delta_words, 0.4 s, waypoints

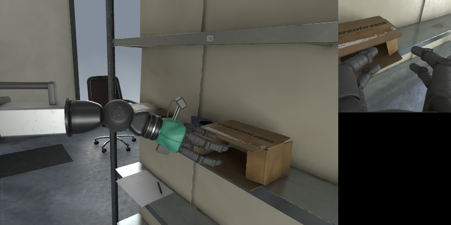R 120 219 514, 93 33 13, 14 0 -99, 59, tips 18 -38 147, 18 38 146, -18 38 146, -18 -38 146. Camera 1242, 1 25 97, 100 -4 0

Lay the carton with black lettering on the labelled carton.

R down 79 tipright 1 open 1t500500500i500500500m500500500r500500500
